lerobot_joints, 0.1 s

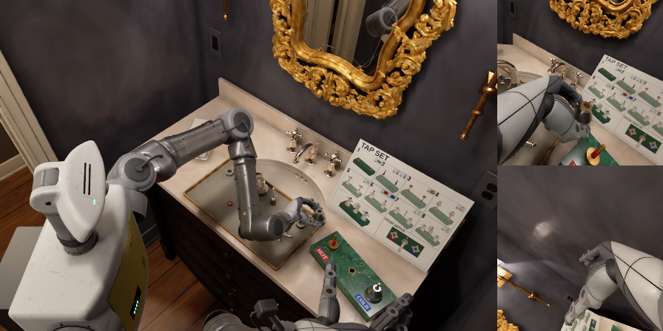R joints 60 33 -2 139 36 -101 122, 583 -145 688, 50 85 -13, 86 -51 -3, 104, tips 9 -10 133, 25 112 135, 7 113 135, -11 113 131. L joints 59 61 -101 120 8 -102 -156, 625 350 168, 82 3 -57, 3 -100 0, 40, tips 14 -23 134, 25 -78 135, 7 -81 135, -11 -47 60. Torso joints 920. Base. Camera 402 -435 1288, -1 67 -74, 100 0 -1
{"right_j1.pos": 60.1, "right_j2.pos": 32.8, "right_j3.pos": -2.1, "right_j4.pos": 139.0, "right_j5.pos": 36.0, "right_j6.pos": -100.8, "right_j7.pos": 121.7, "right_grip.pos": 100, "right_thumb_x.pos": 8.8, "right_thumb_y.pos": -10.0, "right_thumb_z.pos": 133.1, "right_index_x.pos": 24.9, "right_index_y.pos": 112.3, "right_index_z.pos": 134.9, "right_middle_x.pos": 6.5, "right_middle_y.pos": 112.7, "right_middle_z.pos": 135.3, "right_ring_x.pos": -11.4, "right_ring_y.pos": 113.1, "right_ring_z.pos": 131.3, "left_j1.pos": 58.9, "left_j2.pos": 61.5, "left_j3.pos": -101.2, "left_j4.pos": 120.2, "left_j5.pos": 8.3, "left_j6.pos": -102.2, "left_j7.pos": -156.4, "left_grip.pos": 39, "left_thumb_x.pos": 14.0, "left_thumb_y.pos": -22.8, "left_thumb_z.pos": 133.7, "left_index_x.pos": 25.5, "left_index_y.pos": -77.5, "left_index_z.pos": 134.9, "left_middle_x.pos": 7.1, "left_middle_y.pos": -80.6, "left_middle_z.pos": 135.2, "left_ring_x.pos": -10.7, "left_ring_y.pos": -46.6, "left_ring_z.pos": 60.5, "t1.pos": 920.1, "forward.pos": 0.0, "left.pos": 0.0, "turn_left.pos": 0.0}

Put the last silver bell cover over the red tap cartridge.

{"right_j1.pos": 60.1, "right_j2.pos": 32.8, "right_j3.pos": -2.0, "right_j4.pos": 139.2, "right_j5.pos": 36.1, "right_j6.pos": -100.9, "right_j7.pos": 121.8, "right_grip.pos": 100, "right_thumb_x.pos": 8.8, "right_thumb_y.pos": -9.9, "right_thumb_z.pos": 133.1, "right_index_x.pos": 24.9, "right_index_y.pos": 112.2, "right_index_z.pos": 134.9, "right_middle_x.pos": 6.5, "right_middle_y.pos": 112.7, "right_middle_z.pos": 135.4, "right_ring_x.pos": -11.4, "right_ring_y.pos": 113.0, "right_ring_z.pos": 131.4, "left_j1.pos": 64.1, "left_j2.pos": 55.4, "left_j3.pos": -104.1, "left_j4.pos": 114.0, "left_j5.pos": 13.6, "left_j6.pos": -100.6, "left_j7.pos": -154.8, "left_grip.pos": 25, "left_thumb_x.pos": 14.0, "left_thumb_y.pos": -38.7, "left_thumb_z.pos": 130.8, "left_index_x.pos": 24.7, "left_index_y.pos": -71.3, "left_index_z.pos": 133.8, "left_middle_x.pos": 6.7, "left_middle_y.pos": -70.0, "left_middle_z.pos": 132.2, "left_ring_x.pos": -10.7, "left_ring_y.pos": -46.6, "left_ring_z.pos": 60.5, "t1.pos": 920.2, "forward.pos": 0.0, "left.pos": 0.0, "turn_left.pos": 0.0}
